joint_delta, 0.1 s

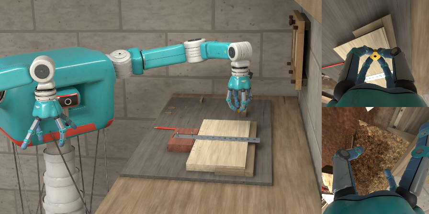R joints 91 62 -61 102 -78 100 -135, 464 -227 142, 0 1 -100, 96 29 1, 70, tips 0 -42 123, 96 0 108, 0 42 123, -96 0 109. L joints 74 82 -59 77 -85 97 77, 502 512 99, 0 1 -100, 43 90 1, 18, tips 0 15 122, 15 0 122, 0 -16 122, -16 0 122. Torso joints 324. Base. Camera 1768 -775 645, -77 56 -29, 60 80 -3

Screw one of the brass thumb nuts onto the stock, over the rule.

R501500501500501501500499t500500500i500500501m500500500r500500500 L530484479590521497717485t500476483i467500475m500534474r533500475 T499 B500500500
